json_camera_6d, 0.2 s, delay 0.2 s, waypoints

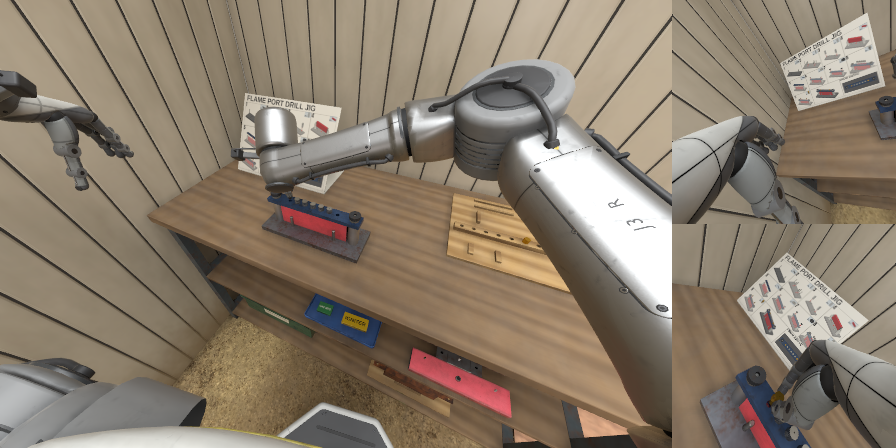R -130 -96 634, -2 71 70, 0 -70 71, 3, tips 16 36 134, 17 62 136, 7 48 68, -11 46 60. L -457 -115 444, 0 72 70, 12 69 -71, 104, tips 9 10 133, 25 -112 135, 6 -113 135, -11 -113 131. Base. Camera 511, 0 -72 -70
{"right": {"position": [-0.130, -0.096, 0.634], "rotation": [-1.000, -0.011, -0.017, -0.005, -0.703, 0.711], "gripper": 0.003, "thumb": [0.016, 0.036, 0.134], "index": [0.017, 0.062, 0.136], "middle": [0.007, 0.048, 0.068], "ring": [-0.011, 0.046, 0.060]}, "left": {"position": [-0.457, -0.115, 0.444], "rotation": [0.993, -0.080, 0.084, 0.116, 0.691, -0.713], "gripper": 0.104, "thumb": [0.009, 0.010, 0.133], "index": [0.025, -0.112, 0.135], "middle": [0.006, -0.113, 0.135], "ring": [-0.011, -0.113, 0.131]}, "base": [0.000, 0.000, 0.000]}

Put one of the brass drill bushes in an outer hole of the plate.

{"right": {"position": [-0.130, -0.090, 0.640], "rotation": [-1.000, -0.013, -0.021, -0.006, -0.705, 0.709], "gripper": 0.000, "thumb": [0.017, 0.047, 0.131], "index": [0.019, 0.051, 0.132], "middle": [0.007, 0.048, 0.069], "ring": [-0.011, 0.045, 0.062]}, "left": {"position": [-0.457, -0.115, 0.445], "rotation": [0.994, -0.074, 0.078, 0.108, 0.690, -0.716], "gripper": 0.104, "thumb": [0.009, 0.010, 0.133], "index": [0.025, -0.112, 0.135], "middle": [0.006, -0.113, 0.135], "ring": [-0.011, -0.113, 0.131]}, "base": [0.000, 0.000, 0.000]}
